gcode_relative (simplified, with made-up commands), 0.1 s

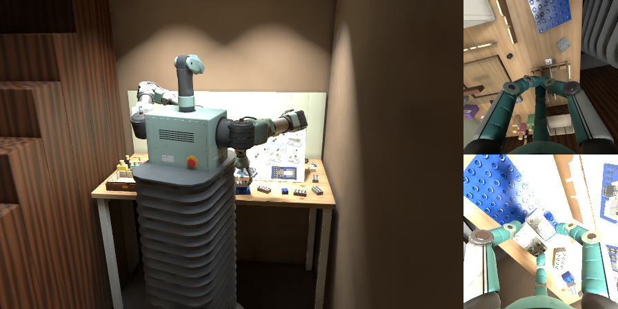R 408 -81 59, 18 4 -98, 69 -72 9, 66, tips 0 -43 147, 31 17 146, -38 22 147. L 383 140 169, 0 0 -100, -85 -53 0, 0, tips 0 6 146, 7 -5 147, -7 -5 146. Base. Camera -1162 -662 810, 87 35 -34, 37 -93 -1

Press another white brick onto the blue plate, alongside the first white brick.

T1 G91 G1 X-1.6 Y-0.6 Z-2.2 A0.0 B0.0 C0.2 S50.3
